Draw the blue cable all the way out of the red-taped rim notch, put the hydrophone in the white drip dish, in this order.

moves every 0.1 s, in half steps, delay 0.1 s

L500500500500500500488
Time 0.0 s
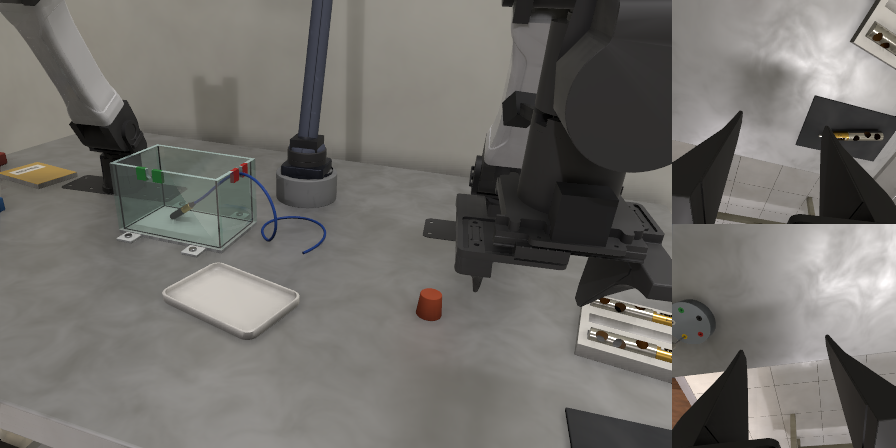C524 R394552370500600499597500477075 L539555336500600499597500477075

L490496512500508500500
L472488531500520502487
L456482549498530502500
L447478557497536504488
L442476562497540504500
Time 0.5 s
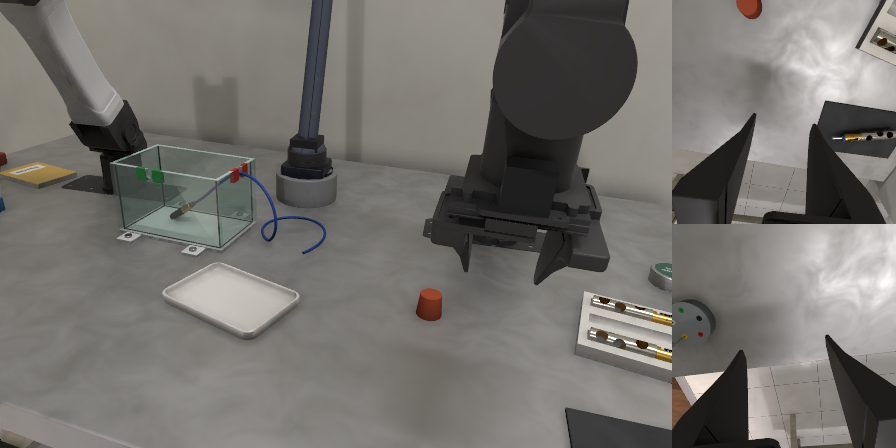C524 R394552370500600499597500477075 L533553342499600499593501464041

L437476565497542504489
L436478567497542504500
L438482568497540504500
L438482570499540504500
L433482573500542502500
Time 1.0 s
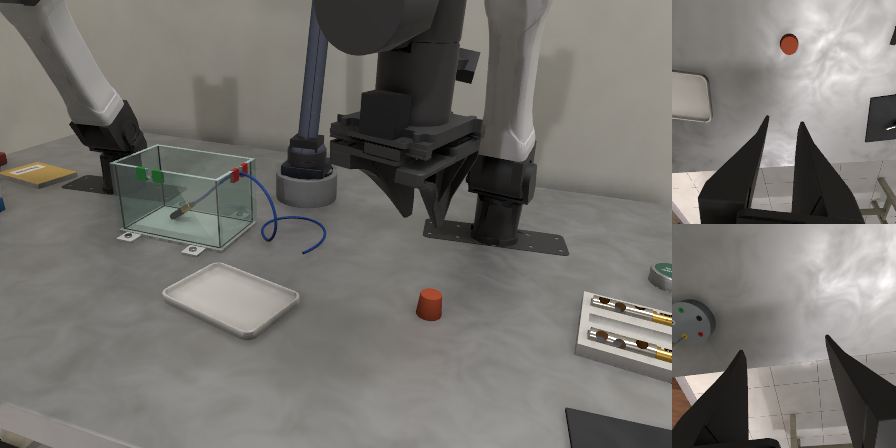C524 R394552370500600499597500477075 L519548357495600498577502436029

L431484573498542502500
L434488571498542502500
L436490571499542504500
L437492574499542504500
L437494576497542504500
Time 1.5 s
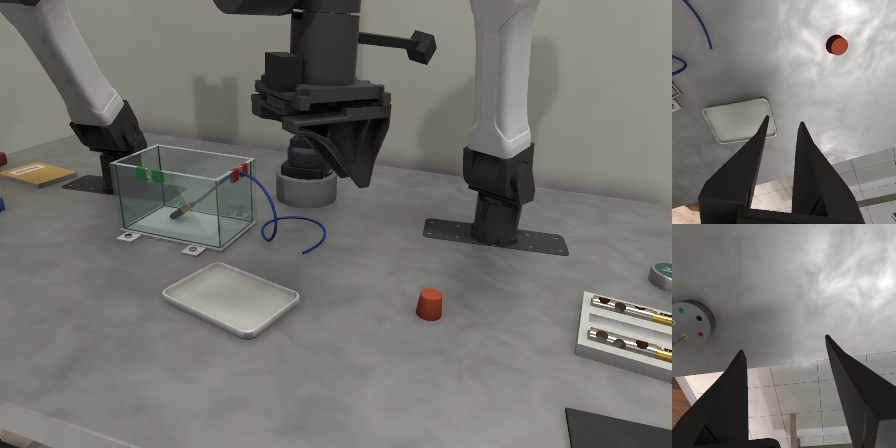C524 R394552370500600499597500477075 L503545373492600499552503415029

L435498575498540502500
L433500575497540504500
L431504573497542504500
L431504575497542504500
L431504575500542502500
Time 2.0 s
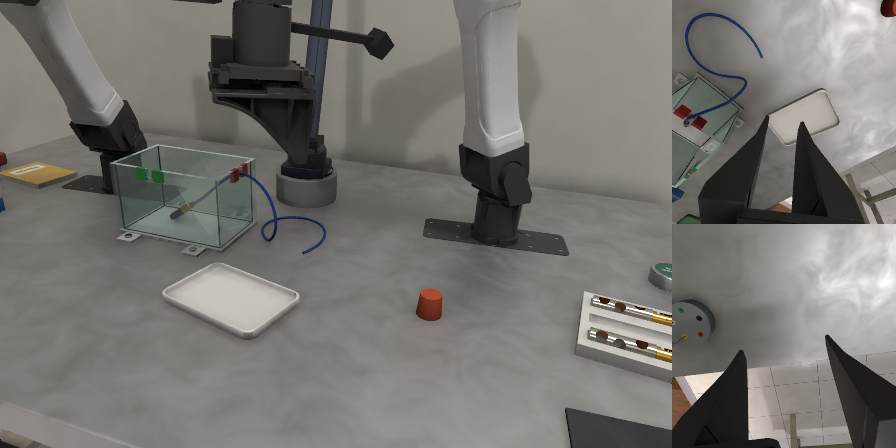C524 R394552370500600499597500477075 L487545390489599500521502402029

L433504575500540502500
L434504571498540502500
L438502568498538502500
L441502564498536502500
L451500556498532502500
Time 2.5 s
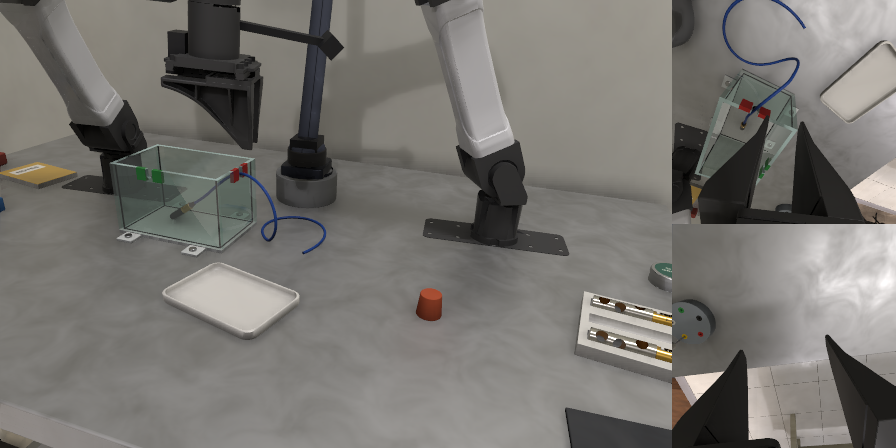C524 R394552370500600499597500477075 L471545407487599502490501401029

L461500548500528502500
L474500532500520502500
L487500516
hold
hold
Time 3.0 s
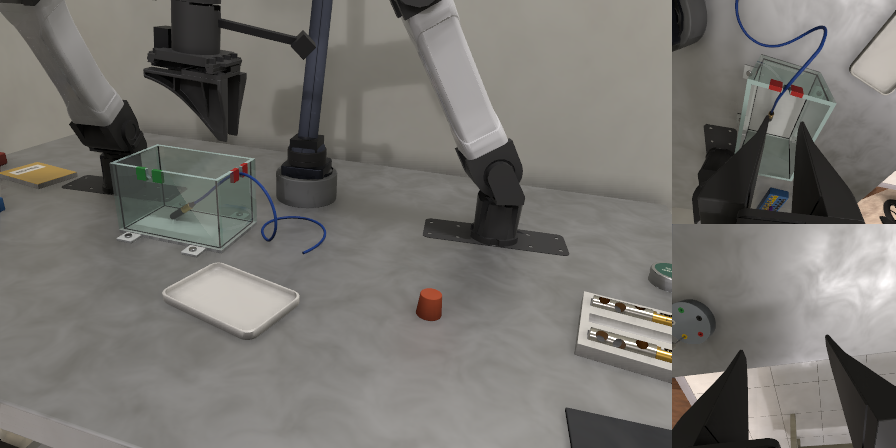C524 R394552370500600499597500477075 L464545415486599504474500404029

L498504502
L485518505502502498500
L470536509506502499500
L461554513512502500500
L460566517516504501500
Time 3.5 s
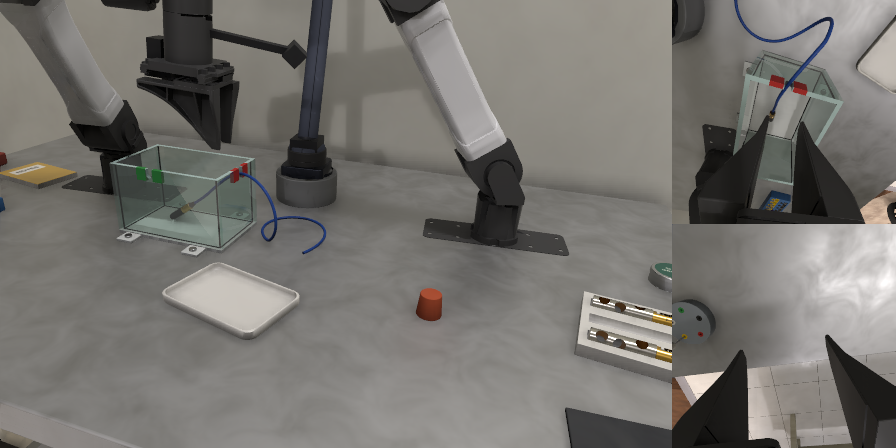C524 R394552370500600499597500477075 L460549416487599506473502404029

L471572515518504499500
L482570511516504499500
L493562505510502500500
L500552502
L502538500
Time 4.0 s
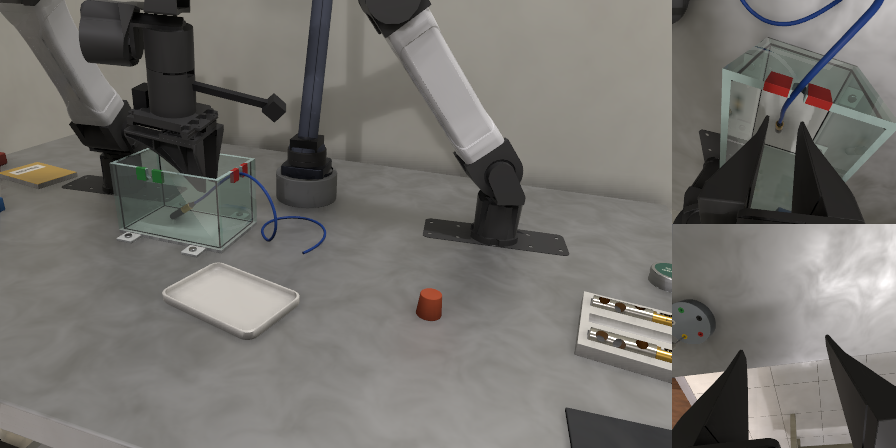C524 R394552370500600499597500477075 L455564418486597518471513405029

L502522500502500500472
L500510500
hold
hold
L500500500
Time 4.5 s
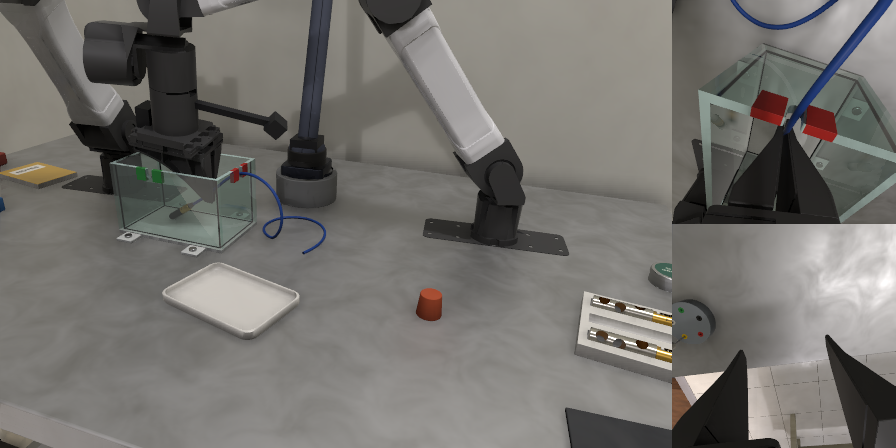C524 R394552370500600499597500477075 L455569418487597518471514405003

hold
hold
hold
hold
hold
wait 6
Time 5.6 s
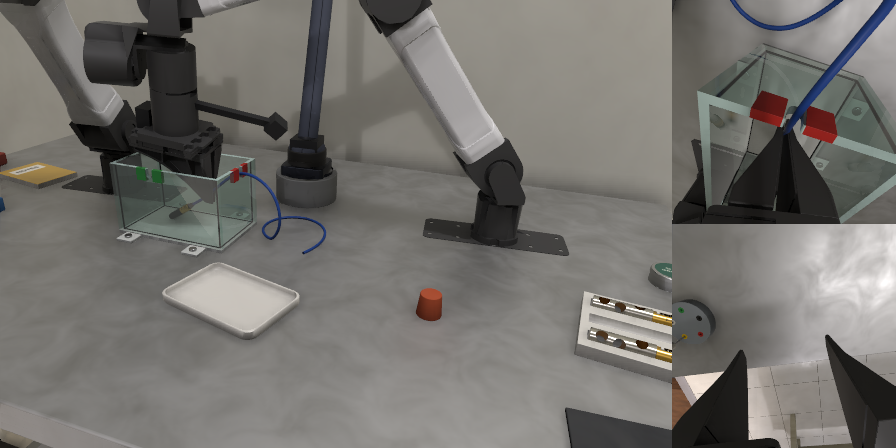C524 R394552370500600499597500477075 L455569418486597518471514405003

hold
hold
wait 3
L502472500500496502500
L502444498499488504500
L505416497499480506500
